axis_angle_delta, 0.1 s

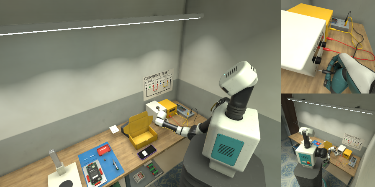R 502 -374 27, 47 0 -88, -50 -82 -27, 0, tips 16 35 106, 20 55 108, 7 45 63, -10 43 56, -22 42 51. Base. Camera 57 614 999, 49 -72 -50, -84 -54 -4

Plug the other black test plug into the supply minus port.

position: 0.2 -0.1 0.1; rotation: 0.20 0.40 -0.90 2.5; gripper: 0.0; thumb: 0.2 0.8 -0.4; index: 0.1 -0.9 -0.5; middle: 0.0 0.0 0.0; ring: 0.0 0.0 0.0; little: 0.1 -0.1 0.0
base: 0.0 0.0 0.0
